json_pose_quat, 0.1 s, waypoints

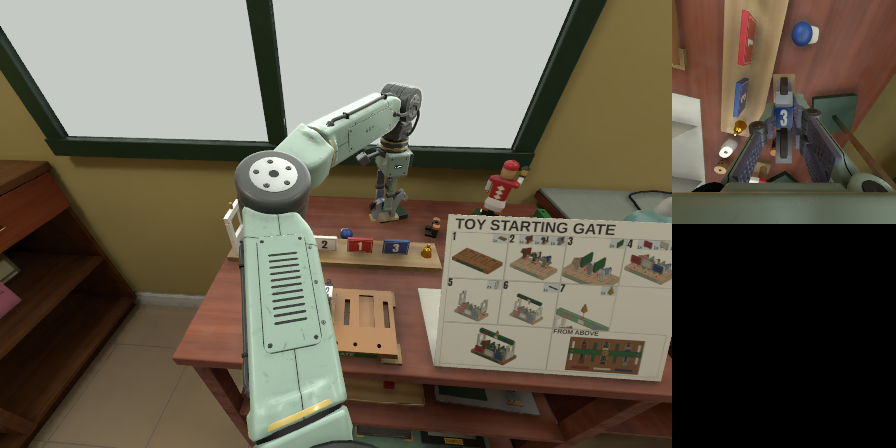R 848 -80 131, 0 0 -100, 96 27 0, 19. Base. Camera 242 6 529, 78 6 -62, 8 -100 0
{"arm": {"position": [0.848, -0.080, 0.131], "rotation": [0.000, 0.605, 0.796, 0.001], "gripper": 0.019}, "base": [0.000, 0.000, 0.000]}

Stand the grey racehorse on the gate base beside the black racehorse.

{"arm": {"position": [0.829, -0.077, 0.141], "rotation": [0.000, 0.656, 0.755, 0.000], "gripper": 0.000}}
